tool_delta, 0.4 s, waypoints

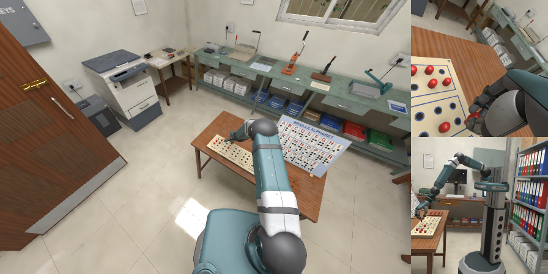R 208 869 660, 0 100 0, 4 0 100, 7, tips 15 36 124, 22 56 125, 4 58 125. Base. Camera 962, 0 78 63, 100 0 0

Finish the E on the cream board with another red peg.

R528526511499500496493t501511496i499492497m501495498 B500500500
